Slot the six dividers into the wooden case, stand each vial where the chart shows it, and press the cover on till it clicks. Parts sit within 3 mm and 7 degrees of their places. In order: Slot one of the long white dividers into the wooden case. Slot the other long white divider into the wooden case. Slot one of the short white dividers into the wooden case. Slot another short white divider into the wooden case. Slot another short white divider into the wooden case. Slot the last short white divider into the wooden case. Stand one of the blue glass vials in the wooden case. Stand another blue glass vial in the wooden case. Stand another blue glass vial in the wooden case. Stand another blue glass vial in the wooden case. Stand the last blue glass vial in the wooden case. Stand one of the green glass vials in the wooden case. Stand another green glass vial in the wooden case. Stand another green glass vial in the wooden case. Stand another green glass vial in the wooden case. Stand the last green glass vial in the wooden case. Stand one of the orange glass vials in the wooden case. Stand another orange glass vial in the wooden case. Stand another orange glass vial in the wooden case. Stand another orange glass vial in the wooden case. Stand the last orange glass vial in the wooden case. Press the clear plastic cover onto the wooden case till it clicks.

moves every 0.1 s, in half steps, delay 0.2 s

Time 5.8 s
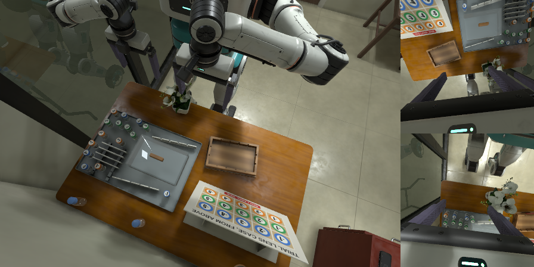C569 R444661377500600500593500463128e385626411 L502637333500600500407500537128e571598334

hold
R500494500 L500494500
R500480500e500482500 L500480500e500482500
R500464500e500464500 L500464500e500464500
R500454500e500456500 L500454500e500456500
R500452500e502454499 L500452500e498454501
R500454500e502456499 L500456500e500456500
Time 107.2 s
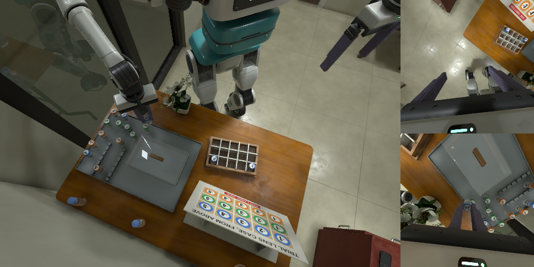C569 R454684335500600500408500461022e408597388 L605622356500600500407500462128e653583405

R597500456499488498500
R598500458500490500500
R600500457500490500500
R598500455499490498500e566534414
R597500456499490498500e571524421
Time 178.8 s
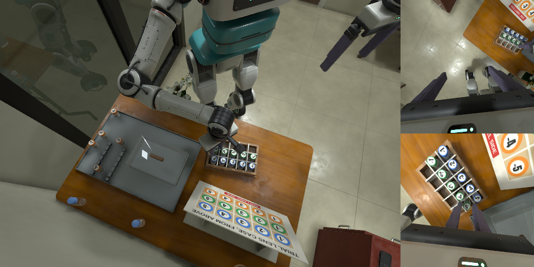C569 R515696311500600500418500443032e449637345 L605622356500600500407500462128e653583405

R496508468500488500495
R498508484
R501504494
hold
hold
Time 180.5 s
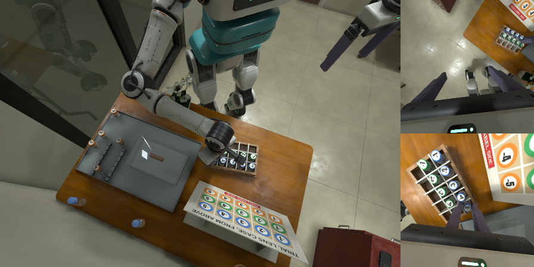C569 R514702302500600500425500434030e451638344 L605622356500600500407500462128e653583405

hold
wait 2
R500496500
hold
R497496500
R494498502
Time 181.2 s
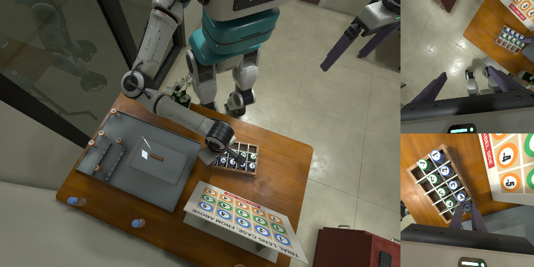C569 R514702302500600500425500434022e451638344 L605622356500600500407500462128e653583405

R496502501
R498506501
R500504500
hold
hold
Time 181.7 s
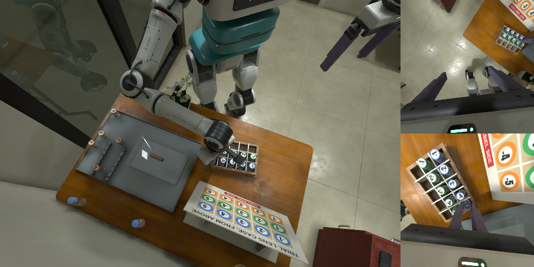C569 R513702302500600500425500434022e451638344 L605622356500600500407500462128e653583405

R502500499500500500515
R500500500500500500510
R500500500
hold
hold
hold
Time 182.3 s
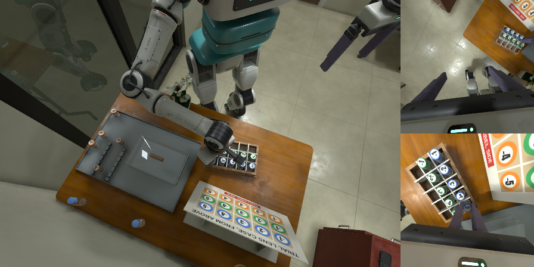C569 R513702302500600500425500434037e451638344 L605622356500600500407500462128e653583405

hold
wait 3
R500478500
R496454501
R471444504500502500500
R442448508500504500500
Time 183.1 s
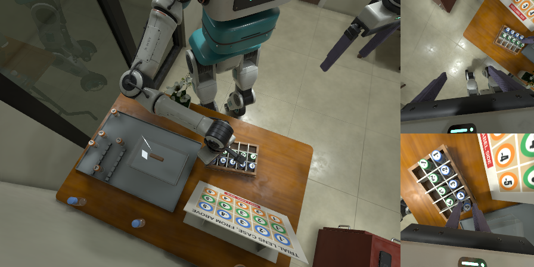C569 R513697302500600500425500434032e450636344 L605622356500600500407500462128e653583405

R415468513500506500500
R402490515502506499500
R396500514502506499500
R393502514501506502500
R395500515501506502500
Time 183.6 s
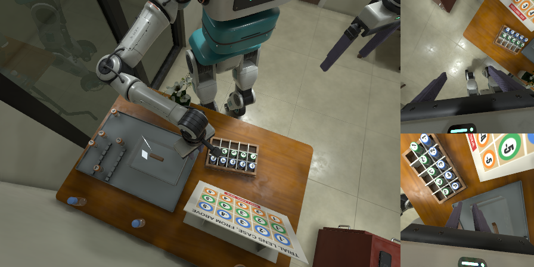C569 R490690305501600500422501438032e431627353 L605622356500600500407500462128e653583405

R396500514500506500500
R396500514500506500500
R393500514500506500500
R393500514500508500500
R396500514501508502500
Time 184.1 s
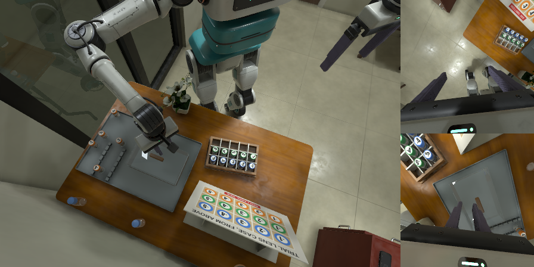C569 R464690309501600500419500442032e418614366 L605622356500600500407500462128e653583405

R396500514501506502500
R395500515500506500500
R395500515500506500500
R395500515500506500500
R393500514500506500500
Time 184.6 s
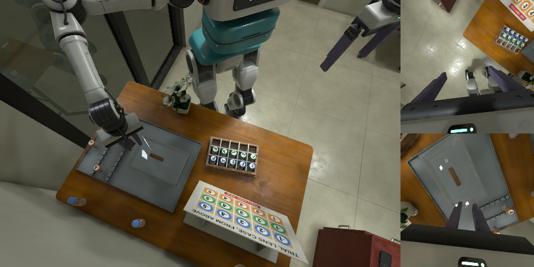C569 R431690313501600500415501448032e411593380 L605622356500600500407500462128e653583405

R393498514500506500500
R396500514501506502500
R398502513501506502500
R403514514500506500500
R417526512498506501500
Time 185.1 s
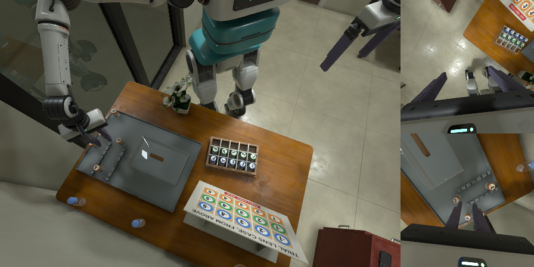C569 R405690317501600500412501452032e411588383 L605622356500600500407500462128e653583405

R448534506
R478534504501502502500
R493522500
hold
hold
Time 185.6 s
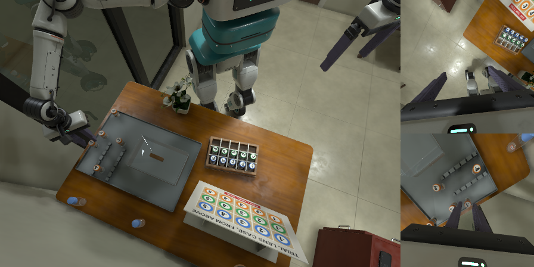C569 R390697319501600500410501456032e410593380 L605622356500600500407500462128e653583405

hold
hold
R500514500
R500528500498500501500
R500532500
R502524499
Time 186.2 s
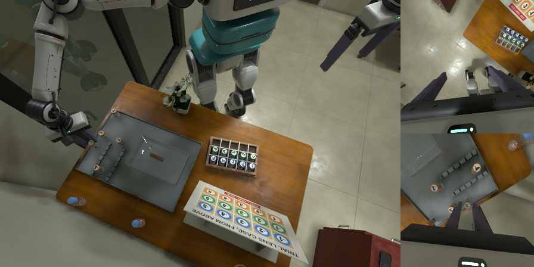C569 R389700319500600500410500456032e411594380 L605622356500600500407500462128e653583405

R500512500
hold
hold
R500500500
R500500500500500500478
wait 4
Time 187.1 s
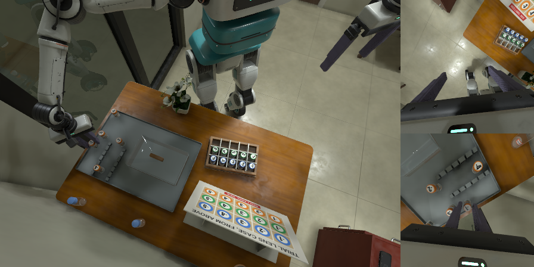C569 R389704319500600500410500456032e411596379 L605622356500600500407500462128e653583405

hold
hold
hold
R500480500
R503456500
R514432499e496468525
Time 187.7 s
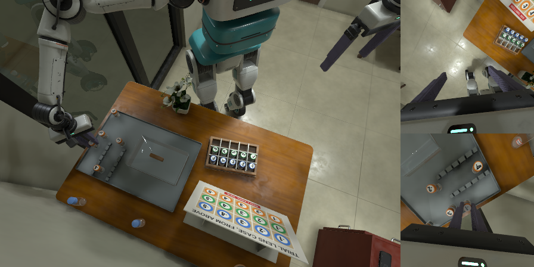C569 R389702319500600500410500455022e411595379 L605622356500600500407500462128e653583405

R532422499
R559434499
R583454498
R596476496
R601492495
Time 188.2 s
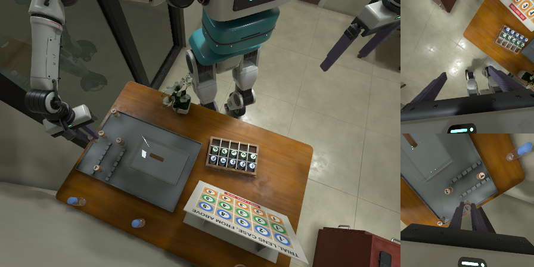C569 R399686319500600499410499456022e410586385 L605622356500600500407500462128e653583405

R604500496
R605500497
R605500497
R604500496
R604502496
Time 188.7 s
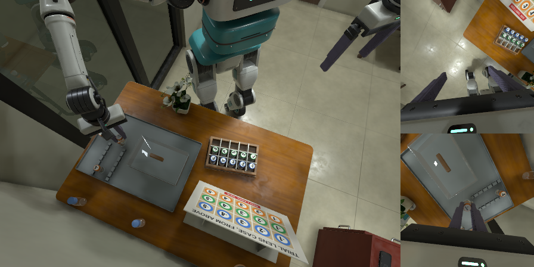C569 R430684318500600499410499456022e411585384 L605622356500600500407500462128e653583405

R604502496
R604500496
R604500496
R604500496
R604500496e532594446
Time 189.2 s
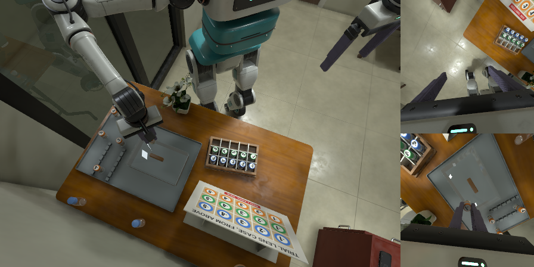C569 R456684317500600500410500456022e412596376 L605622356500600500407500462128e653583405

R602500497
R605500497
R605502497
R604500496
R602500497
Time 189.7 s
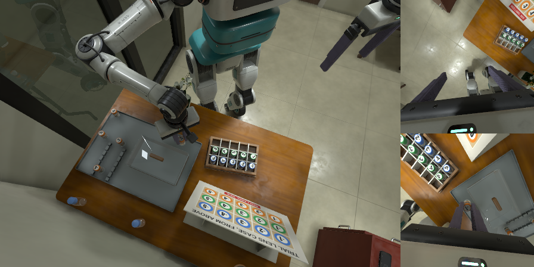C569 R488684316500600500410500456022e426626358 L605622356500600500407500462128e653583405

R602500497e577528446
R605502497500500497500e574502445
R604500496e576494449
R602500497e581496455
R602500497e585494460
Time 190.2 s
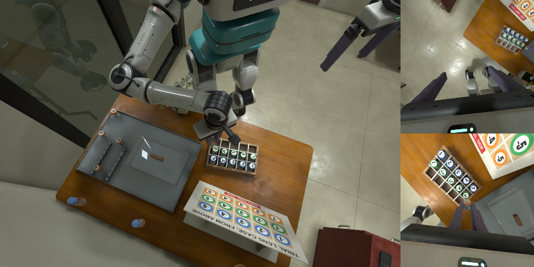C569 R514684315500600500410500456022e444632345 L605622356500600500407500462128e653583405

R604500496e590496466
R604500496
R598502498
R588504498
R560514498
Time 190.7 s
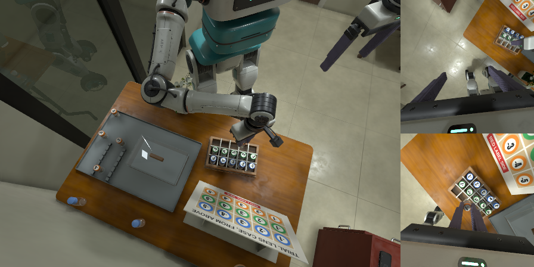C569 R543684314500600501410501456022e469632335 L605622356500600500407500462128e653583405

R532522499
R510518500
R503506500
hold
hold
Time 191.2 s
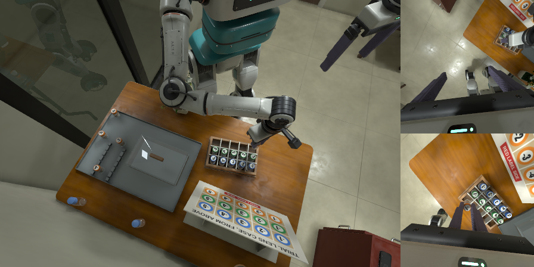C569 R554688314501600500410501456022e482633334 L605622356500600500407500462128e653583405

R499520498
R499540498500498503500
R499550498
R500552500
R498544501
R500528500
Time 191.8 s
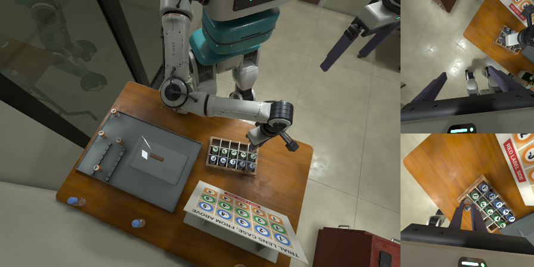C569 R554695314500600500411500455022e483635335 L605622356500600500407500462128e653583405

R500514500
hold
hold
hold
R500500500500500500515
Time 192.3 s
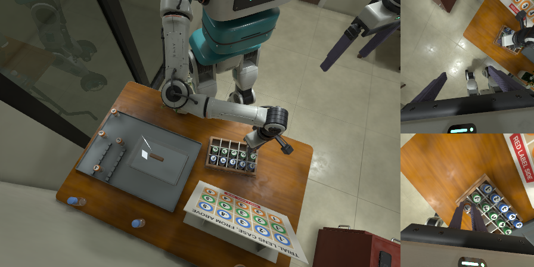C569 R554702314500600500411500455022e482638336 L605622356500600500407500462128e653583405

R500500500500500500510
hold
hold
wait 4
R500478500
R494456499
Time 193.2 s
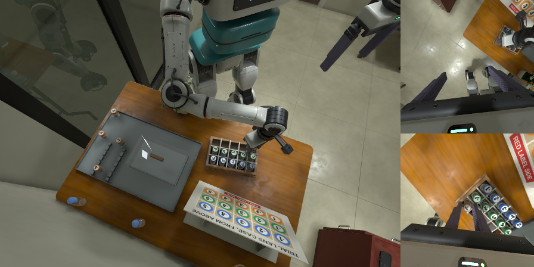C569 R554702314500600500411500455032e482638336 L605622356500600500407500462128e653583405

R468452501
R436460505
R412476505
R399492507
R396500507
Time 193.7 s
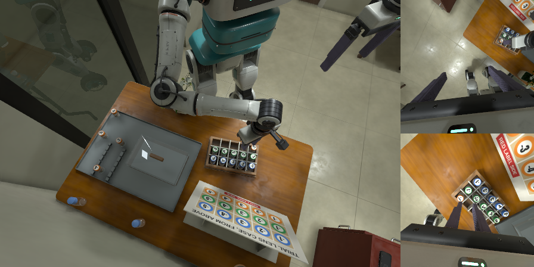C569 R541691314500600499411500455032e470634336 L605622356500600500407500462128e653583405

R396502507
R396502507
R396500507
R395500505
R393500507
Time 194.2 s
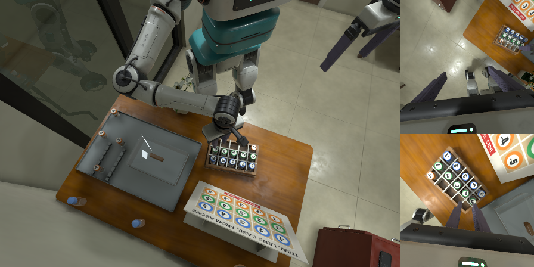C569 R512691316500600499411500455032e443630345 L605622356500600500407500462128e653583405

R396500507
R396500507
R396500507
R395500505502502499500
R395500505
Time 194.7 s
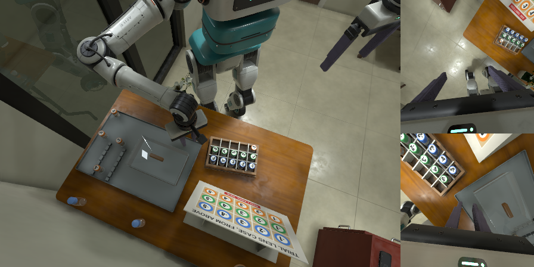C569 R483691318500600500411500455032e421617361 L605622356500600500407500462128e653583405

R395500505
R396500507
R394500508
R394500508
R395500505
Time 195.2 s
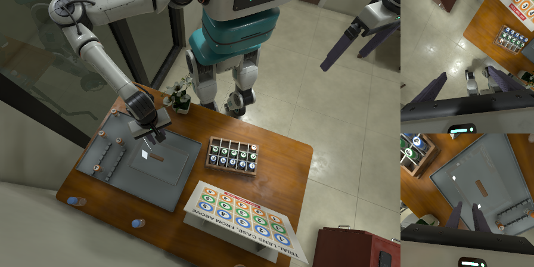C569 R457691319501600500411501455032e412603374 L605622356500600500407500462128e653583405

R395500505
R396502507
R403508507
R415516506
R442526503
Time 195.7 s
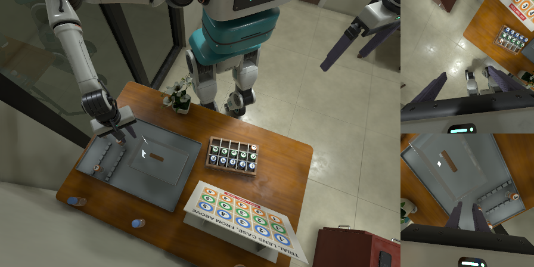C569 R428692321501600500410501456032e410590385 L605622356500600500407500462128e653583405

R473530500
R491520502
hold
hold
hold
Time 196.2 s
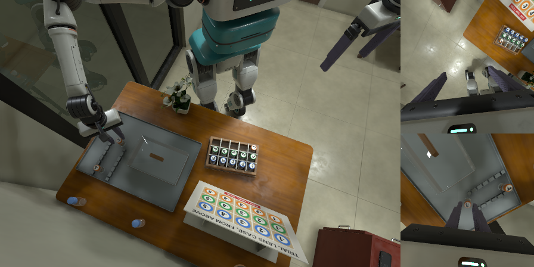C569 R417697322501600500411501455032e410590385 L605622356500600500407500462128e653583405

R502514499
R499528498500500503500
R499530498
R500524500
R500514500
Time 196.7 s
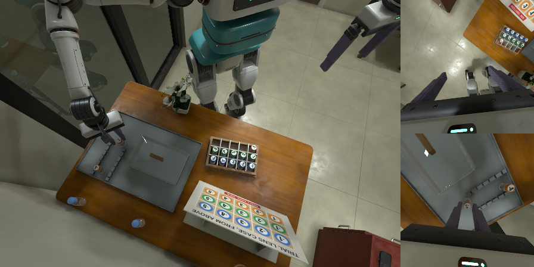C569 R417702322500600500410500455032e410592383 L605622356500600500407500462128e653583405

hold
hold
hold
R500500500500500500478
hold
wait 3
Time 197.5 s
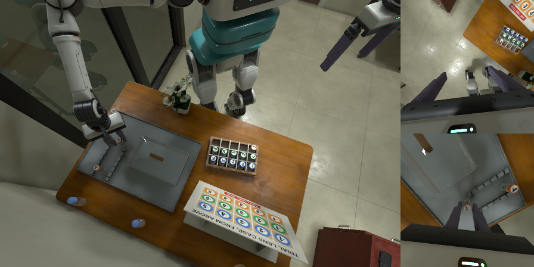C569 R417704322500600500410500455032e410593382 L605622356500600500407500462128e653583405

hold
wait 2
R502478499
R504456499e497484520
R520434500500498500500e496482525
R539426499
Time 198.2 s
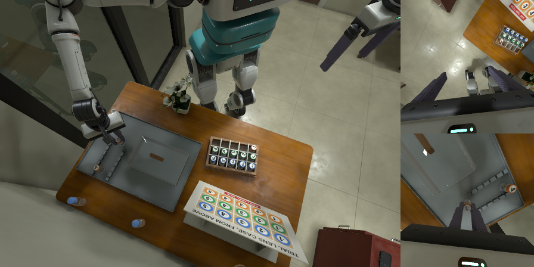C569 R417701321500600500410500455022e410592383 L605622356500600500407500462128e653583405

R562436497502498499500
R582456497502496499500
R595476494
R599490497502498499500
R601498495502496499500
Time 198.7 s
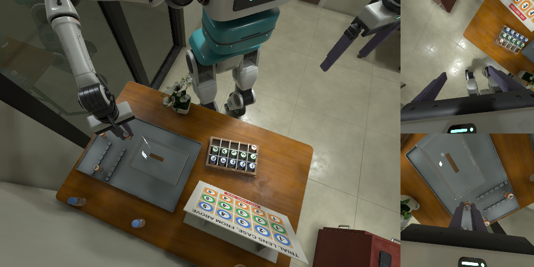C569 R436684321499600500412499453022e410590385 L605622356500600500407500462128e653583405

R601500495
R601500495499498498500
R602500494499498498500
R602500494502496499500
R600500494
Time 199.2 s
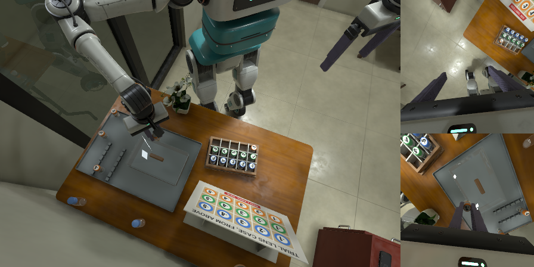C569 R464684320500600500413500451022e413604373 L605622356500600500407500462128e653583405

R600500494499498498500e547562438
R601500495499496498500e554556438
R601500495e564556438
R601502495500498500500e572552439
R601500495499498498500
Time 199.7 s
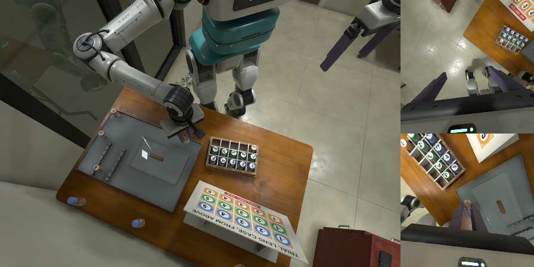C569 R492684318500600501414501448022e427622356 L605622356500600500407500462128e653583405

R601500495499496498500
R601500495
R601500495500496500500
R601500495e588506458
R600500494499498498500e586492462
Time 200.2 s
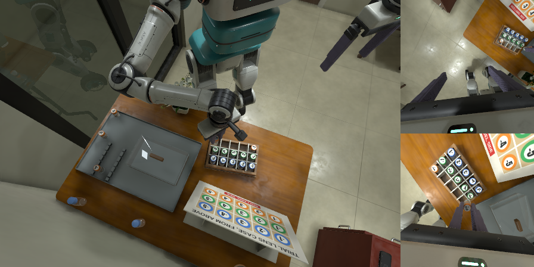C569 R517684317501600501416501446022e445630344 L605622356500600500407500462128e653583405

R595502494499498498500
R584506496499498498500
R558516497499498498500
R529522499
R512516499
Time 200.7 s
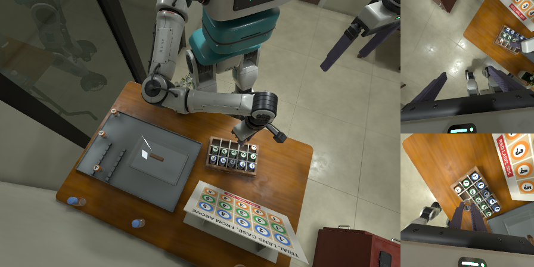C569 R543686316500600501417500444022e472632335 L605622356500600500407500462128e653583405

hold
hold
hold
R498520501
R498542501500498503500
R499554498
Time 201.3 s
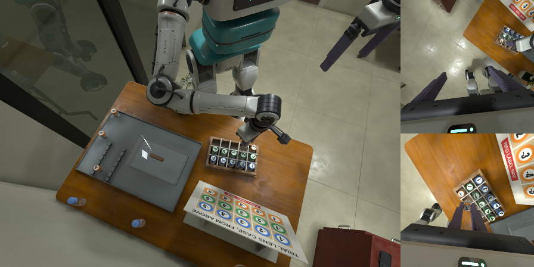C569 R545688316501600500417501444022e473633335 L605622356500600500407500462128e653583405

R500554500
R500544500
R500530500
R500516500
hold
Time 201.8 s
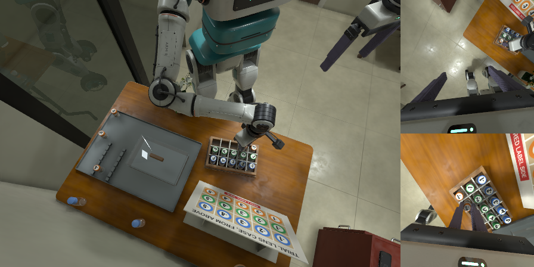C569 R545701316500600500418500443022e473637337 L605622356500600500407500462128e653583405

hold
R500504500500500500514
R500504500500500500510
hold
hold
hold
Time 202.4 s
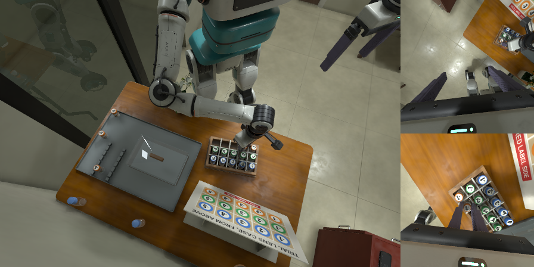C569 R545702316499600500418500443036e473638337 L605622356500600500407500462128e653583405

hold
hold
hold
R500480500
R496458501
R471450501
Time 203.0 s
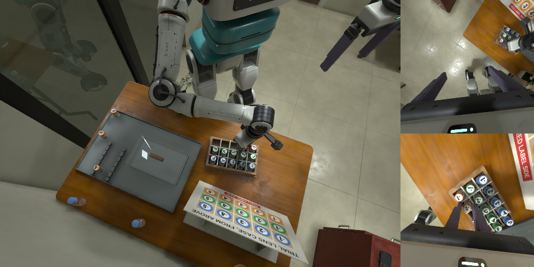C569 R545701316500600500418500443032e473637337 L605622356500600500407500462128e653583405

R442456505
R416472507
R401492511502500499500
R397500511
R397502511
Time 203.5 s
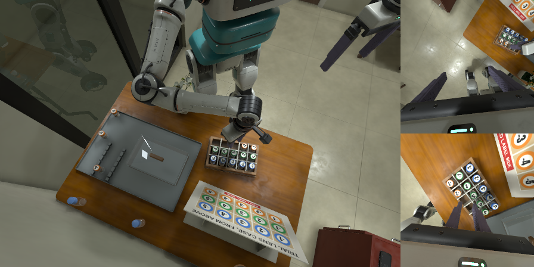C569 R527692317500600500418500443032e455632339 L605622356500600500407500462128e653583405

R396500510
R396500510
R397500509
R398502510
R397500511
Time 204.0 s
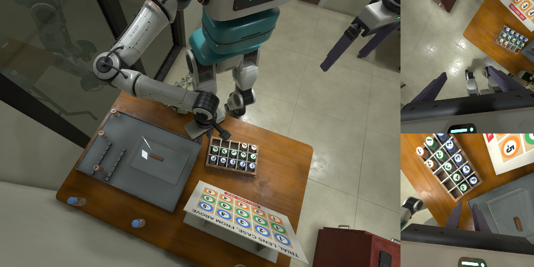C569 R498692320500600500418500443032e430624353 L605622356500600500407500462128e653583405

R396500510
R396500510
R396500510
R396500510
R396500510
